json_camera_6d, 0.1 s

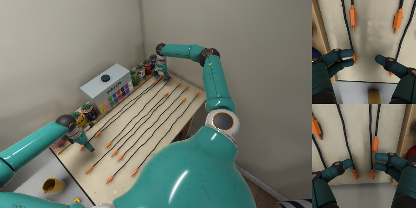R 35 -178 1054, 0 59 81, -76 -52 38, 43, tips 0 -32 131, 12 29 131, -12 29 131. L -356 213 775, 0 58 81, 76 53 -38, 42, tips 0 32 131, 12 -28 131, -12 -27 131. Base. Camera 786, -2 -59 -81
{"right": {"position": [0.035, -0.178, 1.054], "rotation": [-0.644, 0.619, -0.449, -0.765, -0.518, 0.383], "gripper": 0.043, "thumb": [0.000, -0.032, 0.131], "index": [0.012, 0.029, 0.131], "middle": [-0.012, 0.029, 0.131]}, "left": {"position": [-0.356, 0.213, 0.775], "rotation": [0.648, -0.617, 0.446, 0.762, 0.528, -0.376], "gripper": 0.042, "thumb": [0.000, 0.032, 0.131], "index": [0.012, -0.028, 0.131], "middle": [-0.012, -0.027, 0.131]}, "base": [0.000, 0.000, 0.000]}

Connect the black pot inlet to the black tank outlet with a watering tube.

{"right": {"position": [0.044, -0.192, 1.065], "rotation": [-0.644, 0.619, -0.450, -0.765, -0.538, 0.355], "gripper": 0.035, "thumb": [0.000, -0.029, 0.129], "index": [0.012, 0.023, 0.130], "middle": [-0.012, 0.023, 0.130]}, "left": {"position": [-0.347, 0.197, 0.788], "rotation": [0.648, -0.619, 0.444, 0.761, 0.547, -0.349], "gripper": 0.035, "thumb": [0.000, 0.028, 0.130], "index": [0.012, -0.023, 0.130], "middle": [-0.012, -0.023, 0.130]}, "base": [0.000, 0.000, 0.000]}
